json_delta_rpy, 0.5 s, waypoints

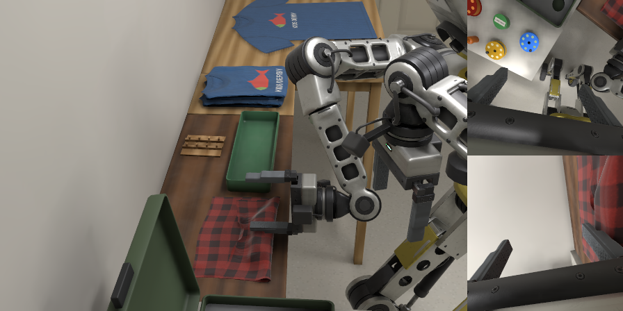R 478 -15 89, 94 -33 -5, -4 2 -100, 109. L 325 254 260, 0 0 -100, 0 -100 0, 110. Camera 668 869 808, -14 -82 -56, -98 20 -4

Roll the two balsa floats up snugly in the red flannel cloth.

{"right": {"position": {"x": 21.6, "y": -7.5, "z": -3.0}, "rotation": {"roll": 0.1, "pitch": 0.5, "yaw": 0.0}, "grip": 1.00}, "left": {"position": {"x": 0.2, "y": 0.0, "z": -0.2}}}
